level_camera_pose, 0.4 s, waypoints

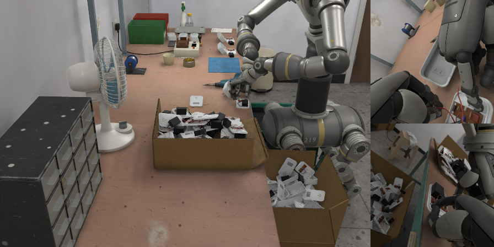R 284 782 1703, -4 99 -12, -35 -13 -93, 0, tips 28 66 79, 24 92 102, 4 33 53, -8 32 50, -18 31 46. L 225 755 1626, -14 98 -11, 81 5 -58, 0, tips 13 -37 104, 20 -43 105, 5 -42 105, -9 -35 49, -18 -34 44. Camera 1533, 0 48 88, 100 1 0
R571695676496599488465487407000t500500500i500500500m500500500r500500500l500500500 L556689656486598489581505442000t500500500i500500500m500500500r500500500l500500500

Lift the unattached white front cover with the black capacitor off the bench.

R571696676496599489464488407000i499497501m500500501l500499501 L558688656488599492593508465000t500496499i499502499m500504498l501501501
